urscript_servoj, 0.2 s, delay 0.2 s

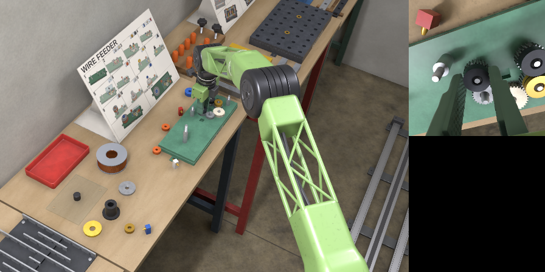R joints 14 66 57 0 57 -40, 1091 -252 41, 0 0 -100, 44 -90 0, 29. Torso joints 717. Base. Camera -18 574 1352, 55 -42 -72, -53 -85 9
servoj([0.2388, 1.1559, 0.9881, -0.0024, 0.9994, -0.6964])
rq_move(185)
set_torso([0.717])
set_base([0.000, 0.000, 0.0000])

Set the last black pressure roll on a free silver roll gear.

servoj([0.2388, 1.1569, 0.9896, -0.0023, 0.9971, -0.6964])
rq_move(148)
set_base([0.000, 0.000, 0.0001])
